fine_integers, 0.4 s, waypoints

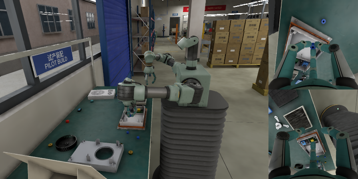R 324 -344 1047, 0 0 -100, -63 78 0, 53, tips 0 -34 147, 30 17 147, -30 17 147. L 434 57 931, 0 0 -100, 51 86 0, 12, tips 0 12 146, 12 -7 146, -13 -8 146. Base. Camera 222 1103 1545, 15 -92 -36, -99 -15 -3
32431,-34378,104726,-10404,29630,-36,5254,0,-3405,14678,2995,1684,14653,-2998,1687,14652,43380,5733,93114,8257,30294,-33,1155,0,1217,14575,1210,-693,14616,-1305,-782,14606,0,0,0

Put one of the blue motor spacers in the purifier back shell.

32431,-34344,104742,-10346,29633,-21,5256,0,-3420,14683,2965,1739,14720,-2966,1739,14720,43380,5767,93112,8220,30275,105,0,-100,415,14215,365,-276,14197,-63,-145,13929,-103,213,305
